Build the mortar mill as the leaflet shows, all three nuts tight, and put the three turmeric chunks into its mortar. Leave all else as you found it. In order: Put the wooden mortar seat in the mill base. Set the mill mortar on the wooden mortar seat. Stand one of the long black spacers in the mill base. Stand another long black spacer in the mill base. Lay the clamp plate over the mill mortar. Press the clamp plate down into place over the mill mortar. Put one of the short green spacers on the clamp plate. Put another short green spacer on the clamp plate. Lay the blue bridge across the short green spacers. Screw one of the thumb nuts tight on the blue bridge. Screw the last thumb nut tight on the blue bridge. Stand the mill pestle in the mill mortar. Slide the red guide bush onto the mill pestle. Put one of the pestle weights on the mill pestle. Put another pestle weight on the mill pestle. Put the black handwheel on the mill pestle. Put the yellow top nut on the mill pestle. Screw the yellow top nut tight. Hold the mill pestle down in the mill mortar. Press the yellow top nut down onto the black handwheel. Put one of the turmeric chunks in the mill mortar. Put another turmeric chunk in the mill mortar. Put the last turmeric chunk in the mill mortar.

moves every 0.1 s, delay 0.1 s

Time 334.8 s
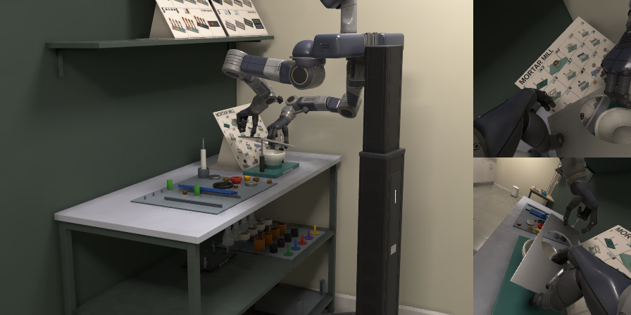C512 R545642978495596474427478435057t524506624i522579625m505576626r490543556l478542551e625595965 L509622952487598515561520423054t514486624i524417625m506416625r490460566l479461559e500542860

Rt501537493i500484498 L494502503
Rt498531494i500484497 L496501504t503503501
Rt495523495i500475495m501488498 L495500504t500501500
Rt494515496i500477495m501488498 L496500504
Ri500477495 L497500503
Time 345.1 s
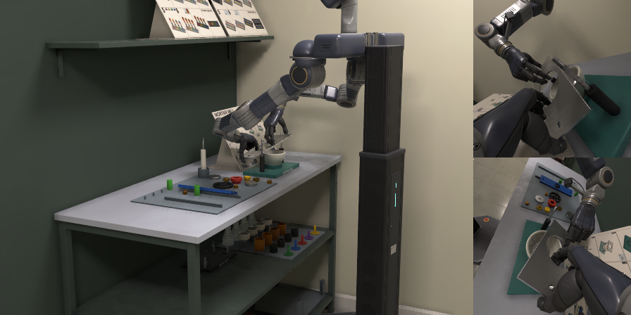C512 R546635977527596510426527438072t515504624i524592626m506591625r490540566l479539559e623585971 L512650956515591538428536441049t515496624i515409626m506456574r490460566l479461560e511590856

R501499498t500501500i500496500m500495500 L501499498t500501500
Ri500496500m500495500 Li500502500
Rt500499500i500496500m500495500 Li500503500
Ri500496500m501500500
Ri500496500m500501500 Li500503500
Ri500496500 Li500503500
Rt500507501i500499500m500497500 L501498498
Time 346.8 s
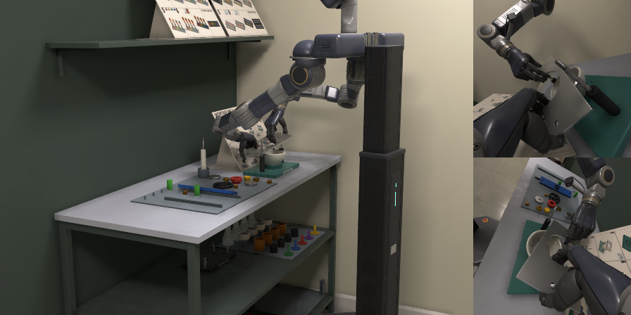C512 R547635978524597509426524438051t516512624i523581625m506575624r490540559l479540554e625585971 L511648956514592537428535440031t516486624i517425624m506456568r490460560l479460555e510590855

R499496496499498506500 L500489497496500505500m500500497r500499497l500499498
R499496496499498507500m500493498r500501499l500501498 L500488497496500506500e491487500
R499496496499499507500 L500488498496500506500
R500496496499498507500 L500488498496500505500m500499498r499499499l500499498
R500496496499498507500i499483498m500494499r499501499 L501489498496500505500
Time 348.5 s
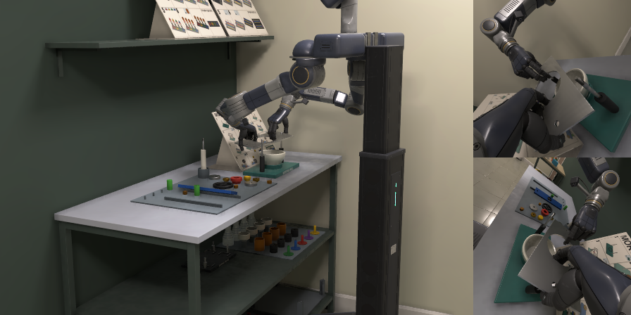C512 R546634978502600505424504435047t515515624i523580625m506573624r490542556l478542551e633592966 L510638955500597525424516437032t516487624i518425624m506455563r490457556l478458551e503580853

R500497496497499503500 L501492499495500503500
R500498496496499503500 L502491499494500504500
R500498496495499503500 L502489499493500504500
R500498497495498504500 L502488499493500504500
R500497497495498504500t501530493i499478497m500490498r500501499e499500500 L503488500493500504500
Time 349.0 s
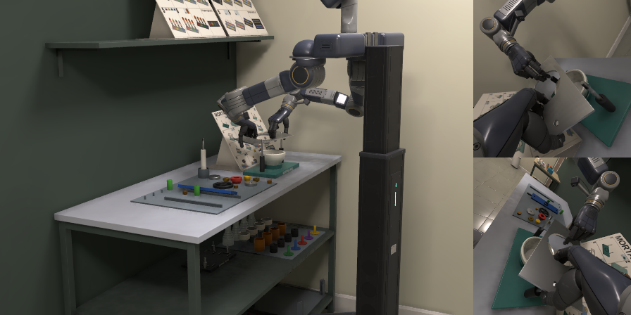C512 R546633977497600498424496436043t515517623i523579625m506572624r490542556l478542551e634594965 L509635954495598517423507436030t517486624i518426624m506455563r490457556l478458551e502575856

R501498497495499504500 L503488500493500504500
R500498496495499504500 L503488500494500504500
R500498496496498504500 L502489499494500503500t503469493i501527493
R500498496496498503500 L502491499495499503500
R500498496497498502500 L502493500497499502500
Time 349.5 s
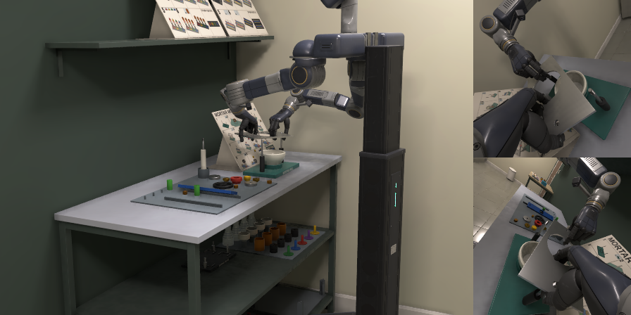C512 R546633977489599488425484436042t515517623i523578625m506571624r490543556l478542551e634595964 L509630954489599505423495436030t517485623i517426624m506455563r490457556l478458551e503568861

L502494500498500501500
R500498496500498501500 L502496499499499501500
R500498496500497500500 L503498497499498501500
R501498496500495500500 L504499495500496500500e496495497
R501498496501494500500 L505499494500495499500e495496494
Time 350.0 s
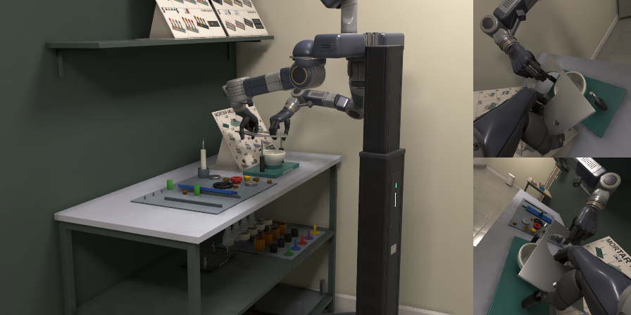C512 R546633977487598485426480436042t515517623i523578625m506571624r490543556l478542551e634596964 L510628953487599501424491435030t517485623i517426624m506455563r490457556l478458551e503566862

R501498496501493499500 L507498492499493499500e495500492
R501498496501491499500 L508498491499492499500
R501498496501490500500 L509499490500492499500
R501498496501490500500 L510500490500491499500
R502498496501490499500 L511499489499490499500
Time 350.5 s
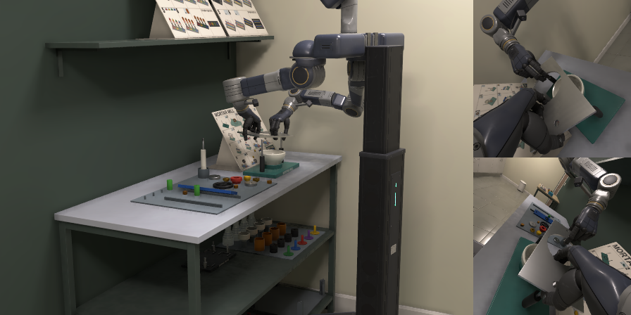C512 R547633977489598484434481427042t515517623i523578625m506571624r490543556l478542551e631594966 L513628949489599499432492427030t517485623i516426624m506455563r490457556l478458551e499566856

R502498496501490499500 L511499489499490498500
R502498496501490500500 L510499491500490499500
R502497496501490500500 L511499491500491499500e495494491
R502497496501490499500 L511499491500491499500
R502498496501491499500 L509499493500492499500
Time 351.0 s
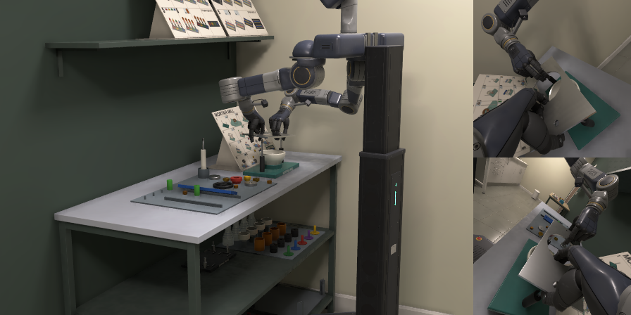C512 R547633977493598483446482418042t515517623i523578625m506571624r490543556l478542551e626591968 L519629944493600497445493417030t517485623i516426624m506455563r490457556l478458551e496565849

R502498496501492500500 L508498494500493499500
R502498496501493500500 L507498495500494499500
R502498496501494500500e494493504 L505498496500496499500
L503498498500497499500
hold
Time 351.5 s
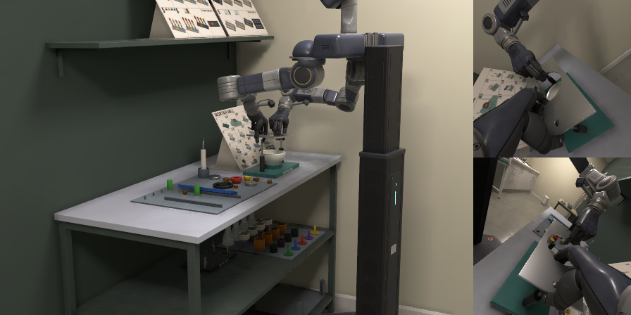C512 R548633977495598483456483412042t515517623i523578625m506571624r490543556l478542551e623588969 L524629941495600496454494411030t517485623i516426624m506455563r490457556l478458551e494563846

hold
hold
R501498496501498500500 L500499499
hold
R501499496502498499500 L500501499501499500500
L500502500502499499500
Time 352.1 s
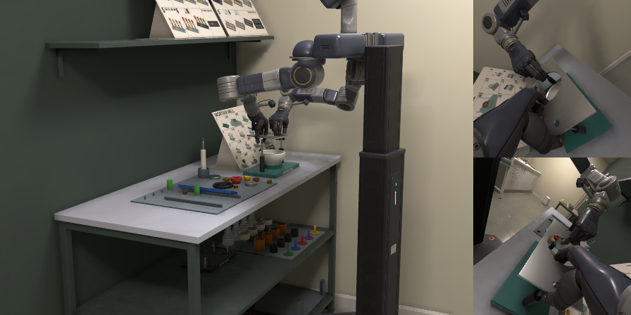C512 R548633976495599484456483412042t515517623i523578625m506571624r490543556l478542551e623588970 L524629940496600496455494411030t517485623i516426624m506455563r490457556l478458551e494564846

R501499496503498499500 L500502500502499499500
R501499496503498498500t500531492i500479496m500492498 L499502500502499499500
R501499496503498498500 L500503499502499498500
R501499496503498498500 L500503499502499498500
Ri500481497 L500502500502499499500
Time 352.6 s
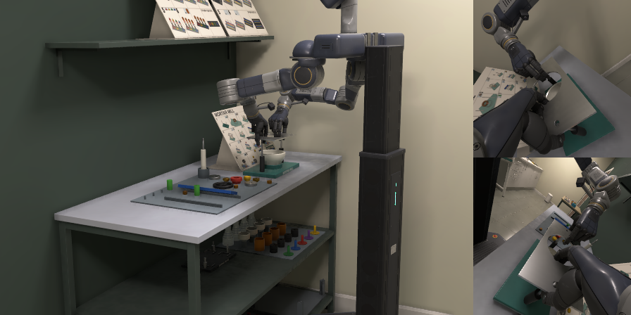C512 R548633977498599487456488411042t515517623i523578625m506571624r490543556l478542551e623587970 L524632940498600499455499411030t517485623i516426624m506455563r490457556l478458551e494567844

R501498496502498499500 L500502500502499499500
R502498496502498499500 L500501500
R501499496502498499500 L500500500501500500500
hold
Ri499480496 L500498500500499500500
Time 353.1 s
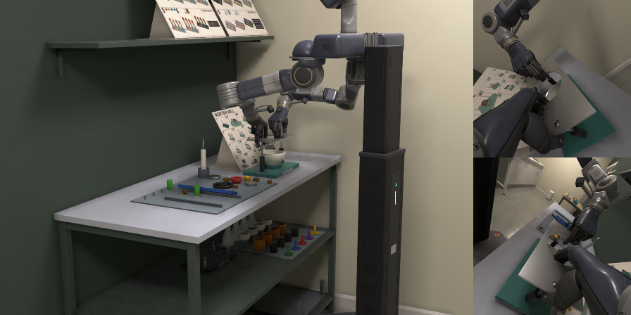C512 R548633977501599490455491411042t514517623i523577625m506571624r490543556l478542551e623587970 L524633941500600502455502411030t517485623i516426624m506455563r490457556l478458551e494569842

hold
hold
Rt500516497i500490499m500496499 L500499500t501484498i501514498
R501500497t501500500i500500501m500499500 Lt501500500i500501500
R502501497t500499500i500502500m500501500 L500501500t500501500i500499500
R502503497t500499500i500502500m500503500 L500503499t500501500i500498500
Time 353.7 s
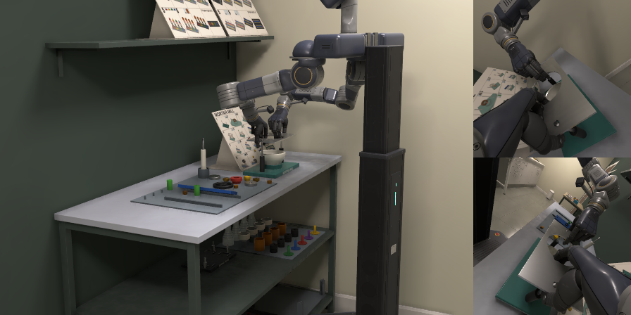C512 R548633977501599490455491411044t515515623i523578625m506571624r490543556l478542551e622587970 L524634941500600502455502411032t517487623i517425624m506455563r490457556l478458551e494570842

R502505497t500499500i501503500m500504500 L500505499t500502500i500498500
R501506498t500499500 L500506499t500501500
R501507498m500502500 L500507498i500499500e501501501
R501508498 L501507498
R501507499 L501507499
